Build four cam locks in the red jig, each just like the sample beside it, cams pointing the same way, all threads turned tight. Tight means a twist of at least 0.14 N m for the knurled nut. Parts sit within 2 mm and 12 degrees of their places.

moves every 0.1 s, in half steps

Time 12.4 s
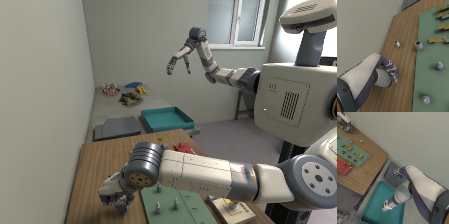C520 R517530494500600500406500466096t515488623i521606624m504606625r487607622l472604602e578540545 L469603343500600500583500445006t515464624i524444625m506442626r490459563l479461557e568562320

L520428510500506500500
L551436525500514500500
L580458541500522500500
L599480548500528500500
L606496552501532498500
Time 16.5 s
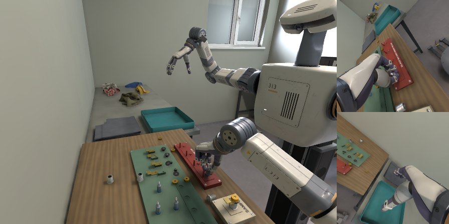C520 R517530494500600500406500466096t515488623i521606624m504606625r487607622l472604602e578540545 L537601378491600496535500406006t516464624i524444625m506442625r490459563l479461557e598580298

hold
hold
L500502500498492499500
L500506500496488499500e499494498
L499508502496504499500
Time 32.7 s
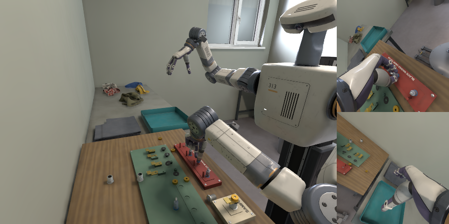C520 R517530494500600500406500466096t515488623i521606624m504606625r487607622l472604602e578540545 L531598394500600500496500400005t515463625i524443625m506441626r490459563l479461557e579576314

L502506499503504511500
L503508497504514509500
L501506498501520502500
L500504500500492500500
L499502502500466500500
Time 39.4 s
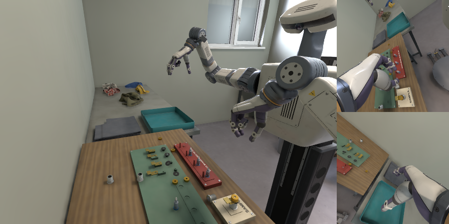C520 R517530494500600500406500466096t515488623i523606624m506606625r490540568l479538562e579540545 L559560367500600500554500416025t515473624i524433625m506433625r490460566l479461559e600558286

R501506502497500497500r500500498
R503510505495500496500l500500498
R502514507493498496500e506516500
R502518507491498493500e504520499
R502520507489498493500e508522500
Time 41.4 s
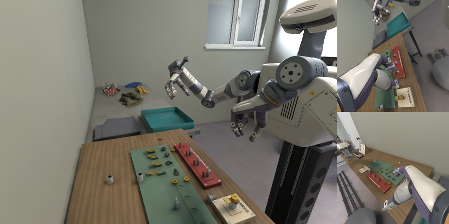C520 R516556467546570445430490429096t515488623i523606624m506606625r490540566l479539560e571579530 L559560367500600499554500416025t515473624i524433625m506433625r490460566l479461559e600558286

R488506393471466494500e437540435
R479512386476472496500e433536428
R465522380485480496500e434530424
R455534371492486500500
R453542363499490502500
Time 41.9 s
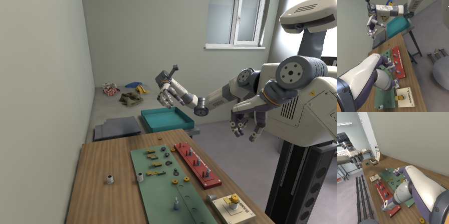C520 R509561437559560446446480418096t515488623i523606624m506606625r490540566l479539560e554587512 L559560367500600499554500416025t515473624i524433625m506433625r490460566l479461559e600558286

R459542354503490505500
R469538350508490510500e438498416
R480534347511490513500e440488417
R489532352514490518500e443480420
R499530354515488521500e446474417
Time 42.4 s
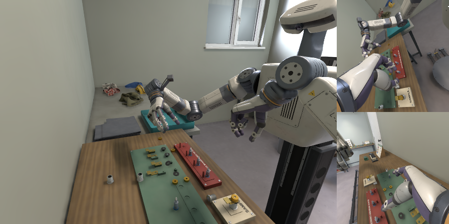C520 R504570400558570458458482411096t515488623i523606624m506606625r490540566l479539560e538585490 L559560367500600499554500416025t515473624i524433625m506433625r490460566l479461559e600558286

R505528362516488525500e451466420
R511524370517488528500e457462424
R514524381519488530500e460458427
R515524392518488532500e465456430
R515522402516488533500e470454436
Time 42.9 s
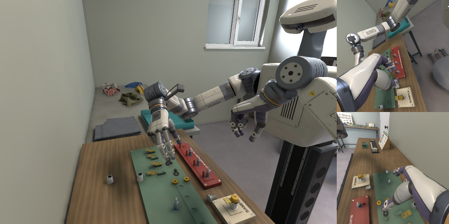C520 R507576370543587477473488404096t515488623i523606624m506606625r490540566l479539560e527575470 L559560367500600499554500416025t515473624i524433625m506433625r490460566l479461559e600558286

R513522414516490533500e475454441
R511520424516490533500e480454445
R507516436514490531500e483456448
R505514445512490530500e488458455
R505514454513492528500e490462462
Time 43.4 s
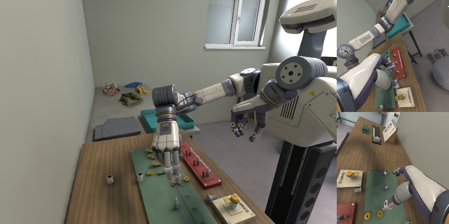C520 R508581353519598492485495401096t515488623i523606624m506606625r490540566l479539560e522564456 L559560367500600499554500416025t515473624i524433625m506433625r490460566l479461559e600558286

R502510461510494525500e493464467
R500508469508494523500e495472472
R498506477507494519500e496474476
R499506481506496514500e498482483
R499502487503498511500e497484487
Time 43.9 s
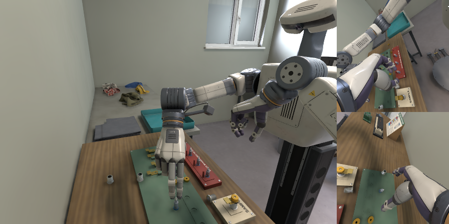C520 R507583347502600500490500401096t515488623i523606624m506606625r490540566l479539560e520557449 L559560367500600499554500416025t515473624i524433625m506433625r490460566l479461559e600558286

R500502492502498507500
hold
hold
hold
R498512501t500509501i500487501m500491500
R498528501t500512501i500485501m500488500
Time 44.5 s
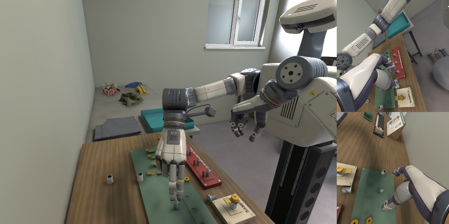C520 R507584346500600500490500400096t515490624i523602625m506604625r490540566l479539560e520556448 L559560367500600500554500416025t515473624i524433625m506433625r490460566l479461559e600558286

R497556503t500513501i501487500m500488500
R498576501t500512500i501489500m500488500
R498580501t500513500i500488500m500488500
R498568499t500512500i500488500m500488500
R500550500499500502500t500512500i500488500m500488500
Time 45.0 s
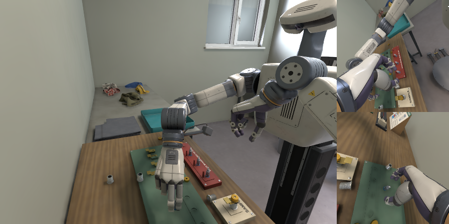C520 R507600346500600500490500400056t515511624i524580625m506584625r490540566l479539560e523564450 L559560367500600500554500416025t515473624i524433625m506433625r490460566l479461559e600558286

R502534501t500511500i500488500m500488500
Rt500509500i500493500m501488500
R500504500t500509500i500494500m501495500
Rt500503500m500495500
Rt500503500m500496500
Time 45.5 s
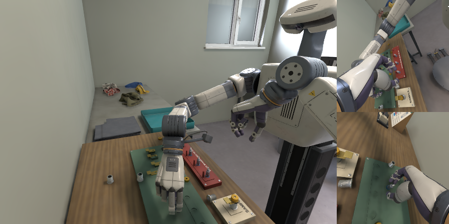C520 R507605346500600500490500400029t515524625i524567626m507570625r490540566l479539560e523567450 L559560367500600499554500416025t515473624i524433625m506433625r490460566l479461559e600558286

Rt500502499i500498499m500497499
Rt501512497i499494498m500494498r500501498l501501498
Rt500503499i500498499m500498499r500501500l500501499
Rt501508498i499496499m500496499r500501498l500501498
Rt499495501i500504501m500503501r500500501l500500501
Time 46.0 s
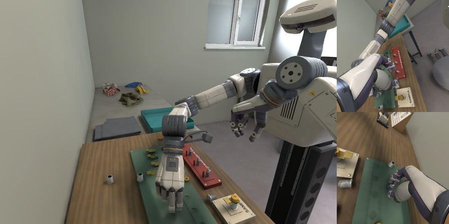C520 R507604346500600500490500400015t516532622i523562624m506563624r490541564l478540558e523567450 L559560367500600500554500416025t515473624i524433625m506433625r490460566l479461559e600558286

Rt499499501i500499501m500498501
Rt499499502m500497501
R502500499499500498500
Rt500504500i500496500m500495500
R500502500t500505500i500496500m500495500
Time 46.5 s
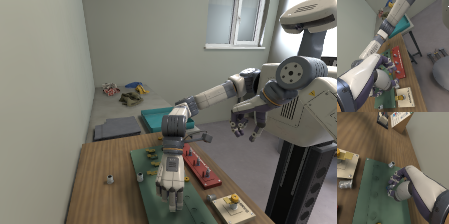C520 R507604346501600499490499400013t515532624i523560625m506559625r490540566l479539560e524567450 L559560367500600500554500416025t515473624i524433625m506433625r490460566l479461559e600558286

Rt500505500i500496500m500495500
Rt500504500i500496500m500495500
Rt500499500i500496500m500499500
Rt500501500i501500500
R500500500t500504499i500500499m500499499r500500499l500500499
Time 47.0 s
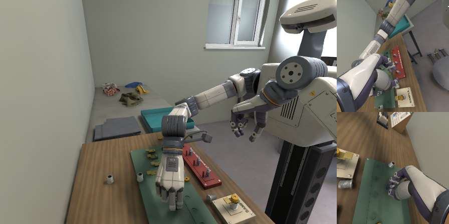C520 R507605346501600499490499400008t515534625i524557625m507556625r490540566l479539560e524567450 L559560367500600500554500416025t515473624i524433625m506433625r490460566l479461559e600558286

R500494500i500501500r500500498l500500498
R500484500i499499500m500498499
R502464501r500500498l501500498
R501442502500498500500e487466501
R504432522500492500500
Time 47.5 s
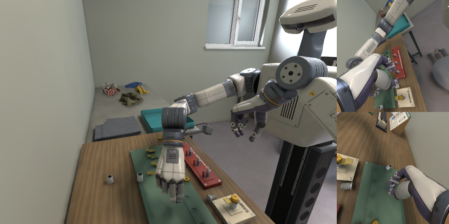C520 R507596347500600499491499400007t515535624i523558626m507556625r490540563l479539557e522564450 L559560367500600500554500416025t515473624i524433625m506433625r490460566l479461559e600558286

R507442556502484501500
R512462586500472500500
R515480604500462500500
R517496612500456500500
R517502612500456500500
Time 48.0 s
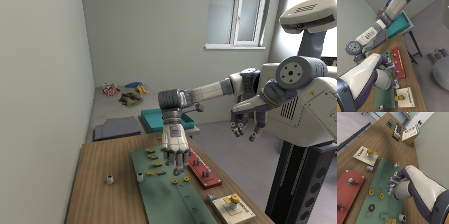C520 R510589370500600499519499402007t515535624i523558626m507556625r490540563l479539557e521561467 L559560367500600500554500416025t515473624i524433625m506433625r490460566l479461559e600558286

R517502611501456498500
R517502611502454499500
R517502612502454501500
R517502612500454500500e519494576
R517502612501454498500
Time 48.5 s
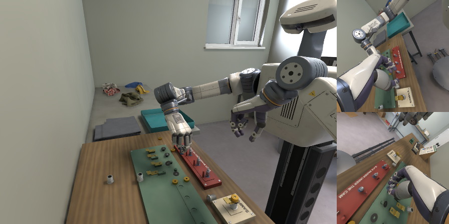C520 R515589397499600499555500416007t515535624i523558626m507556625r490540563l479539557e524562488 L559560367500600500554500416025t515473624i524433625m506433625r490460566l479461559e600558286

R516502614501454498500
R517502612502458499500
R519502613502464499500
R517516598502474499500
R512538578501486498500
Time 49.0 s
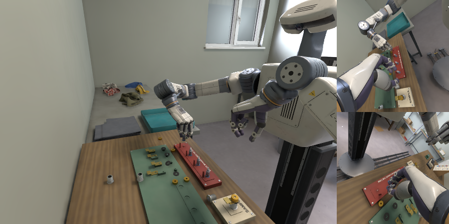C520 R519591424500600500577500436007t515535624i523558626m507556625r490540563l479539557e532561505 L559560367500600500554500416025t515473624i524433625m506433625r490460566l479461559e600558286

R506550547501494498500
R501544519
R499528504
hold
hold
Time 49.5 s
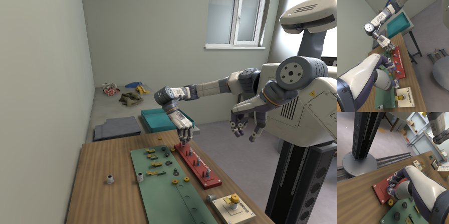C520 R519599428500600500578500437007t515535624i523558626m507556625r490540563l479539557e536563510 L559560367500600500554500416025t515473624i524433625m506433625r490460566l479461559e600558286

hold
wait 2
R501504498502500499500
R499506496504502495500
R499506498502512494500
R498506499501518498500e508494515
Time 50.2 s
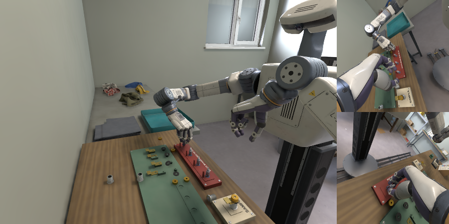C520 R519600427503600501576499435007t515535624i523558626m507556625r490540563l479539557e535563509 L559560367500600500554500416025t515473624i524433625m506433625r490460566l479461559e600558286

R499504502500492500500
R502502501500466500500
R501502498500490500500t501503499i500498499
R499504498500526500500
R499502502500508500500
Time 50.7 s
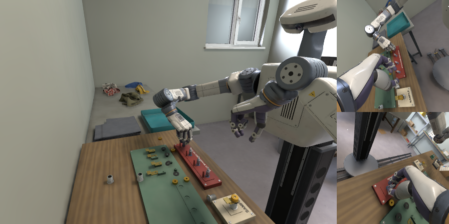C520 R519601427503600502576499435006t515535624i524557625m507556625r490540563l479539557e536563510 L559560367500600500554500416025t515473624i524433625m506433625r490460566l479461559e600558286

R501500502500472500500
R501502498500478500500
R499504498500506500500
R499502502500516500500
hold
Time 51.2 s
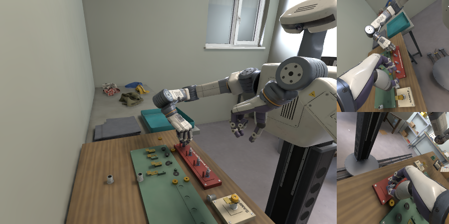C520 R519601428503600502579499438006t515535624i524557625m507556625r490540563l479539557e535564509 L559560367500600500554500416025t515473624i524433625m506433625r490460566l479461559e600558286

hold
hold
hold
hold
hold
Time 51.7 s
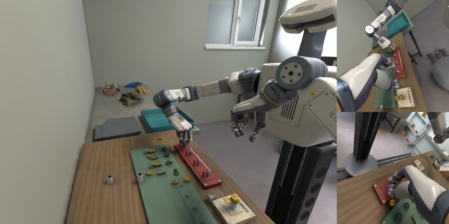C520 R519601428503600501578499438006t515535624i524557625m507556625r490540563l479539557e535564509 L559560367500600500554500416025t515473624i524433625m506433625r490460566l479461559e600558286

hold
R500504500498492501500
R500506500496488501500
R500506500496504501500
R500506500498522501500
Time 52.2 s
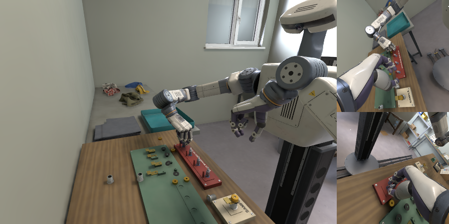C520 R519602428502600499580498440006t515535624i524557625m507556625r490540563l479539557e536564509 L559560367500600500554500416025t515473624i524433625m506433625r490460566l479461559e600558286

R501506502500514500500
R499504502500496500500
R501502498
hold
hold
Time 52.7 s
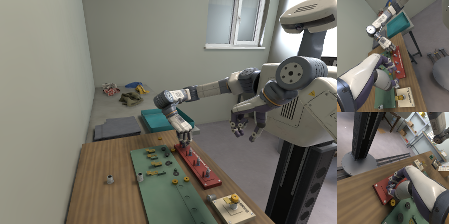C520 R519603428502600499578498437006t515535624i524557625m507556625r490540563l479539557e536565510 L559560367500600500554500416025t515473624i524433625m506433625r490460566l479461559e600558286

hold
Rt500502500i500499500m500499500
Rt500501500i500499500m500500501
R500492500t500498500i500502500m500502500
R500482500t500496500i500505500m500504500e496488501
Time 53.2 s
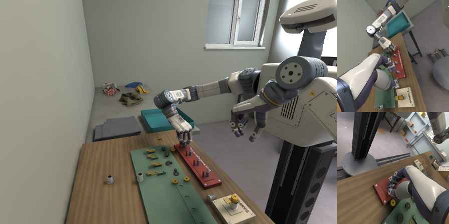C520 R519602428502600499578498437008t515534625i524558625m507557626r490540563l479539557e536565510 L559560367500600500554500416025t515473624i524433625m506433625r490460566l479461559e600558286

R495460496t500489500i501511500m500513499r500500501l500500501e488480497
R489446487i500510500m500512500r500500502l500500502
R467450460500506500500
R445466435500514500500r500500502
R432484417500522500500l500500501
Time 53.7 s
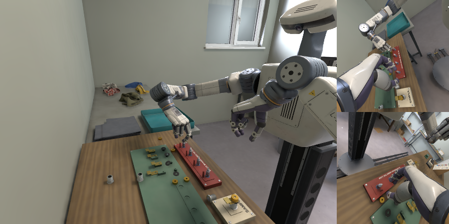C520 R513592421502600499575498434031t515524625i524569625m507570625r490540565l479539559e530561503 L559560367500600499554500416025t515473624i524433625m506433625r490460566l479461559e600558286

R427494411501528502500
R427500411501532502500
R426500413499532502500
R428500414499532502500e474486422
R427500411499532502500e477482419
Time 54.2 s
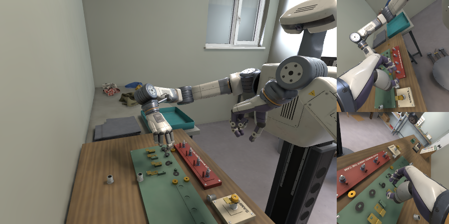C520 R495591399502600499556499417031t515523625i524569625m507570625r490540566l479539559e522561482 L559560367500600499554500416025t515473624i524433625m506433625r490460566l479461559e600558286

R425500411501532502500e480478414
R427504411501532502500
R431518419499526504500
R442536430499520504500
R462552456
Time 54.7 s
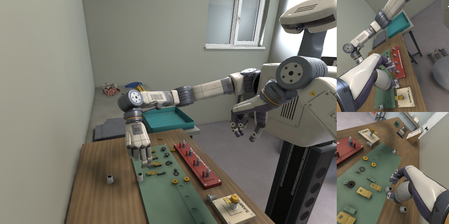C520 R478594378501600500535499406031t515523625i524569625m507570625r490540566l479539559e519557460 L559560367500600499554500416025t515473624i524433625m506433625r490460566l479461559e600558286

R483558481
R494552498
R499534502
R500518500
R500506500
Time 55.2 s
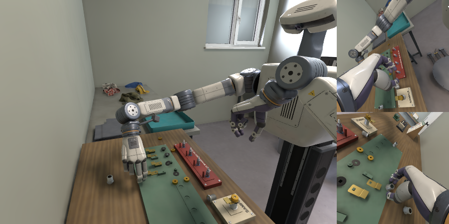C520 R476605376500600500534500406031t515523625i524569625m507570625r490540566l479539559e521560456 L559560367500600499554500416025t515473624i524433625m506433625r490460566l479461559e600558286

hold
hold
hold
R500500500501502498500t500506500i500495500m500495500
hold
R498500499t500506500i500495500m500495500
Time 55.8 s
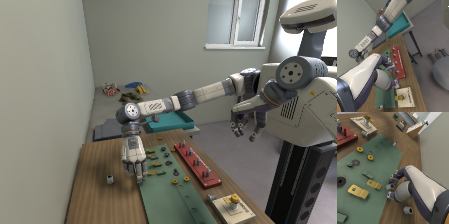C520 R476605376500600500533500406024t515527625i524566625m507566625r490540566l479539559e521560456 L559560367500600500554500416025t515473624i524433625m506433625r490460566l479461559e600558286

Rt500505500i500495500m500495500
Rt500505500i500495500m500495500
Rt500505500i500495500m500495500
Rt500501500i500494500m500494500
Rt500504499i499498499m500498499
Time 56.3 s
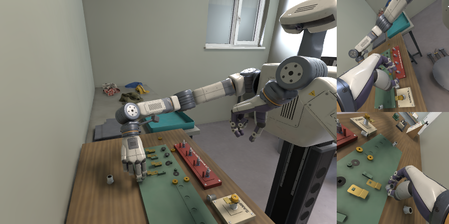C520 R476605376500600500533500406013t515532625i524560626m507560626r490540566l479539559e521560455 L559560367500600499554500416025t515473624i524433625m506433625r490460566l479461559e600558286

Rt500506498r500500498l500500498
R500500500r500500497
R500492500l500500497
R502478501t500504499r500500497
R500454500
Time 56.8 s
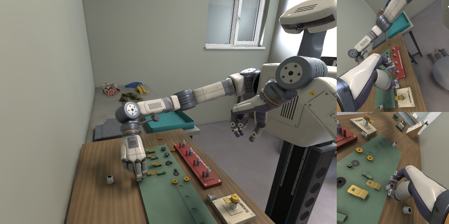C520 R476603376500600500533500406013t515533624i524561625m507561626r490540563l478539556e520560456 L559560367500600500554500416025t515473624i524433625m506433625r490460566l479461559e600558286

R506438500
R531432500i500497499r499501499l501501499e492476529
R561440504
R588462506
R604488506
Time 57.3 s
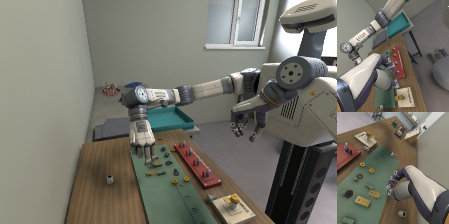C520 R486589376500600500533500405013t515533625i524561625m507561625r490541561l479540555e519556464 L559560367500600500554500416025t515473624i524433625m506433625r490460566l479461559e600558286

R609500503
R611502504e510520548
R611500504500498500500e507512541
R610502506e507510533
R610500506
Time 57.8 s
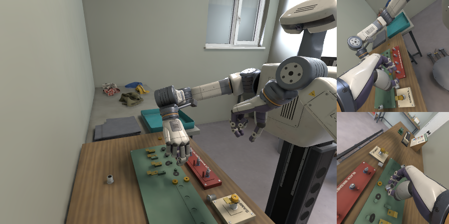C520 R514589377499600500533500406013t515533625i524561625m507561625r490541561l479540555e521561476 L559560367500600500554500416025t515473624i524433625m506433625r490460566l479461559e600558286

R607500505
R599504502
R582508502
R553514502
R525518501
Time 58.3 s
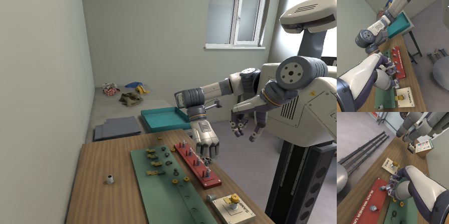C520 R536590378499600500533500406013t515533625i524561625m507561625r490541561l479540555e523564479 L559560367500600500554500416025t515473624i524433625m506433625r490460566l479461559e600558286

R506512500
hold
R500500500
hold
hold
R500510500
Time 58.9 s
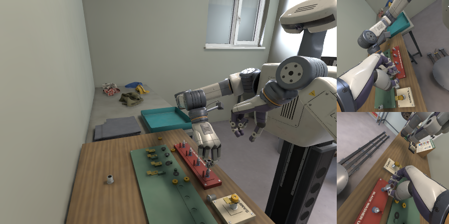C520 R537592378500600500533500406013t515533625i524561625m507561625r490541561l479540555e523565479 L559560367500600499554500416025t515473624i524433625m506433625r490460566l479461559e600558286

R500520500498500501500
R500524500
R500520500499502502500
R500512500500514500500
R502508501500520500500
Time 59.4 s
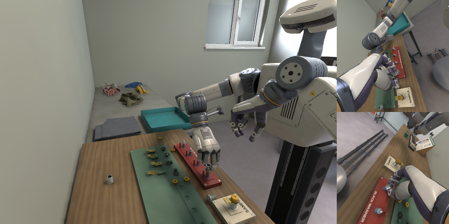C520 R537597378499600499528499404013t515533625i524561625m507561625r490541561l479540555e525568480 L559560367500600500554500416025t515473624i524433625m506433625r490460566l479461559e600558286

R500504500500494500500
R500502500500466500500
R498500499500490500500
R501502498500526500500
R502504501500508500500e498494506
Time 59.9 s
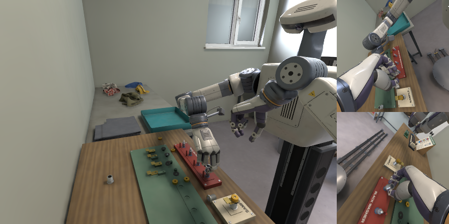C520 R537598378499600499527500404013t515533625i524561625m507561625r490541561l479540555e525568480 L559560367500600500554500416025t515473624i524433625m506433625r490460566l479461559e600558286

R502502501498472499500
R496502499500478500500
R499502498500506500500
R500500500500516500500t501504499i499498500m499497499
hold
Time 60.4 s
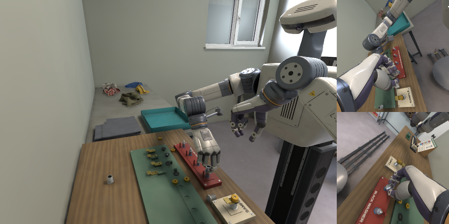C520 R537598378499600499533499406013t515533625i524561626m506560625r490541561l479540555e524567480 L559560367500600500554500416025t515473624i524433625m506433625r490460566l479461559e600558286

hold
hold
hold
hold
hold
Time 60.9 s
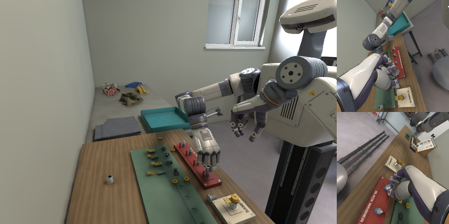C520 R537598378499600499533499406013t516533625i524561626m506560625r490541561l479540555e524567480 L559560367500600500554500416025t515473624i524433625m506433625r490460566l479461559e600558286

R502506501498500499500
R502512501
R501518502498500499500
R499518502
R500516500
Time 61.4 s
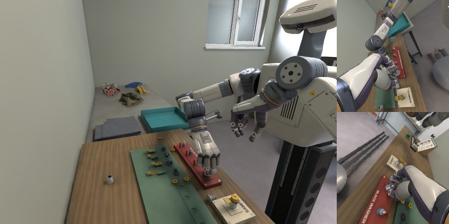C520 R537601379500600498533498406013t516533625i524561626m506560625r490541561l479540555e525569482 L559560367500600500554500416025t515473624i524433625m506433625r490460566l479461559e600558286

R498512499t499504499m500499499
hold
R500502500
hold
hold
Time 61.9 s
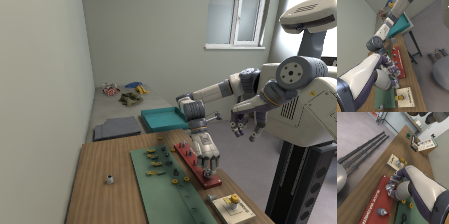C520 R537602378499600498533498406013t515533624i524561626m506561625r490541561l479540555e526570482 L559560367500600499554500416025t515473624i524433625m506433625r490460566l479461559e600558286

Rt500502500i500499500m500499500
R500498500500502500500t501500500i500501500m500499500
R500492500t500498500i500502500m500502500
R499480498500500500500t500496500i500504500m500504500
R496458491t500491500i500509500m500510500r500500501l500500501
